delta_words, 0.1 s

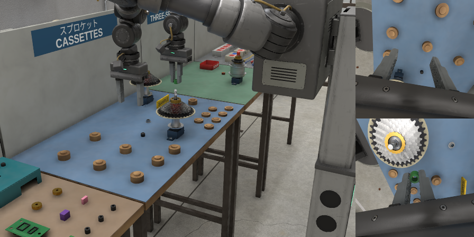R -8 443 1470, 0 100 0, -89 0 46, 16. L -151 431 1206, 0 100 0, -89 0 46, 60. Base. Camera 648, 0 38 93, 100 0 0

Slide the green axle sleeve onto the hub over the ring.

R left 2 up 13 near 45 tipaway 0 close 16 L right 0
